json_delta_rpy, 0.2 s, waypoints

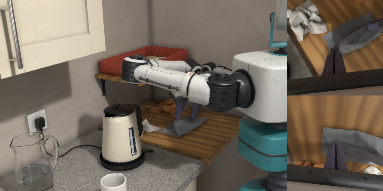R 628 21 29, 23 16 -96, -57 82 0, 2. L 514 161 101, 38 7 -92, 17 -99 0, 2. Base. Camera -736 741 672, 90 -30 -33, -33 -94 -4

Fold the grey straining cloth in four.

{"right": {"position": {"x": -4.4, "y": -6.5, "z": 23.8}, "rotation": {"roll": 1.1, "pitch": -1.6, "yaw": 0.0}, "grip": 0.04}, "left": {"position": {"x": -0.1, "y": -0.4, "z": 0.7}, "grip": 0.03}, "base": {"forward": 0.1, "left": 0.0, "turn_left": 0.0}}
